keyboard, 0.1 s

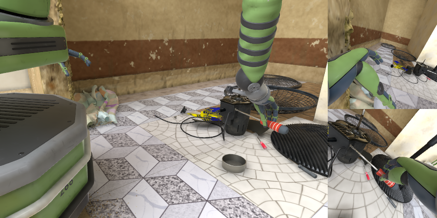R 359 322 722, 19 98 7, 73 -19 66, 19, tips 21 68 141, 23 103 143, 6 100 145. L -392 145 998, 75 64 -15, -39 24 -89, 118, tips 15 27 141, 23 -110 144, 6 -110 144. Camera 452, 0 33 95, 100 0 0

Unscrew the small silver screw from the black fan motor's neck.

R> d3 f5 w2 i4 l7 x15
